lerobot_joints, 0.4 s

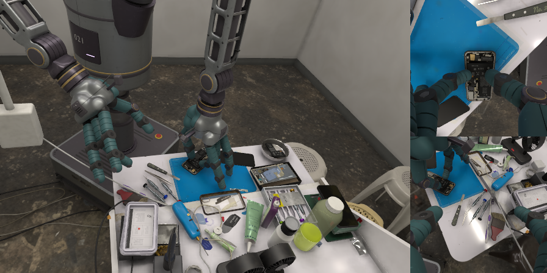R joints -15 78 22 102 98 9 -97, 435 483 160, -14 75 -64, 95 28 13, 149, tips 0 -90 232, 37 164 206, 0 87 234, -37 164 207. L joints 53 42 -14 120 11 3 7, 258 624 28, -1 -2 -100, -16 -99 2, 26, tips 0 28 232, 37 -142 224, 0 -27 235, -37 -125 232. Torso joints 235. Camera 922 880 789, -69 -25 -67, -47 87 16
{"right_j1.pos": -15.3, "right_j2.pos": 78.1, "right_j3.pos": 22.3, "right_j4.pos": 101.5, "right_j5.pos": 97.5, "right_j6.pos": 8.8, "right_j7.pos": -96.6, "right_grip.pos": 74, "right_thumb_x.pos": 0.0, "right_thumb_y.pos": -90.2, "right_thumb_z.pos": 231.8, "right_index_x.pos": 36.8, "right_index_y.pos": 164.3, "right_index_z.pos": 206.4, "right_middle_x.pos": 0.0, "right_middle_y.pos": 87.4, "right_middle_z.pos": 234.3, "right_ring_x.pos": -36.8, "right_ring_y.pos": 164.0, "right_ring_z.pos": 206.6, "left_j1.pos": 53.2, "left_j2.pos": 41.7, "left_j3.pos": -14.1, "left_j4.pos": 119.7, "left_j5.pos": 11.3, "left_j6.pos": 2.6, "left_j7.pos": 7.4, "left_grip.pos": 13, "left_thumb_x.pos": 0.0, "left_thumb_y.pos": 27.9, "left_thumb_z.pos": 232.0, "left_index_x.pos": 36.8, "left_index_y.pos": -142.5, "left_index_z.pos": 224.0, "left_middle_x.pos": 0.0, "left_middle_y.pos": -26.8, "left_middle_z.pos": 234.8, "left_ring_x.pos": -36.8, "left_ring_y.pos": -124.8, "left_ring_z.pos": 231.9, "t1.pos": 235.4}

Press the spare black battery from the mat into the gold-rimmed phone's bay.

{"right_j1.pos": -15.3, "right_j2.pos": 78.1, "right_j3.pos": 22.3, "right_j4.pos": 101.5, "right_j5.pos": 97.5, "right_j6.pos": 8.8, "right_j7.pos": -96.6, "right_grip.pos": 74, "right_thumb_x.pos": 0.0, "right_thumb_y.pos": -90.8, "right_thumb_z.pos": 232.2, "right_index_x.pos": 36.9, "right_index_y.pos": 164.9, "right_index_z.pos": 206.6, "right_middle_x.pos": 0.0, "right_middle_y.pos": 87.4, "right_middle_z.pos": 234.3, "right_ring_x.pos": -36.9, "right_ring_y.pos": 164.2, "right_ring_z.pos": 207.3, "left_j1.pos": 54.9, "left_j2.pos": 42.6, "left_j3.pos": -12.9, "left_j4.pos": 118.3, "left_j5.pos": 10.7, "left_j6.pos": 4.2, "left_j7.pos": 6.5, "left_grip.pos": 6, "left_thumb_x.pos": 0.0, "left_thumb_y.pos": 21.6, "left_thumb_z.pos": 229.8, "left_index_x.pos": 36.9, "left_index_y.pos": -142.6, "left_index_z.pos": 224.2, "left_middle_x.pos": 0.0, "left_middle_y.pos": -16.8, "left_middle_z.pos": 231.5, "left_ring_x.pos": -36.9, "left_ring_y.pos": -124.4, "left_ring_z.pos": 232.0, "t1.pos": 235.4}
